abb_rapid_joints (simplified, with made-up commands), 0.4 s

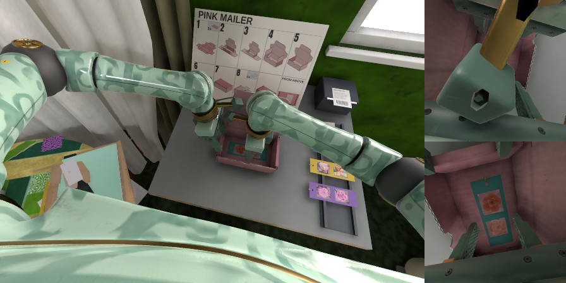R joints 57 17 -77 93 86 -111 16, 421 -42 834, 6 -1 -100, 100 1 6, 60. L joints 78 33 -100 104 95 -65 -1, 412 58 868, 0 -34 -94, -100 0 0, 59. Torso joints 355. Base. Camera 113 16 1376, 48 11 -87, 23 -97 0
T_ROB_R: MoveAbsJ [57.0,16.9,-76.9,92.9,85.8,-111.1,16.4], v10, fine, tool0;
T_ROB_R: g_MoveTo 59.6;
T_ROB_L: MoveAbsJ [78.3,32.9,-100.3,103.5,94.7,-65.3,-0.5], v10, fine, tool0;
T_ROB_L: g_MoveTo 59.4;
Set_torso [355.4];
Set_base [0.0,0.0,0.0];

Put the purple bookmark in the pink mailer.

T_ROB_R: MoveAbsJ [60.1,31.1,-72.9,107.5,97.0,-117.6,18.8], v300, fine, tool0;
T_ROB_R: g_MoveTo 65.6;
T_ROB_L: MoveAbsJ [77.8,32.4,-100.6,102.7,94.4,-65.3,-0.6], v10, fine, tool0;
T_ROB_L: g_MoveTo 59.7;
Set_torso [354.5];
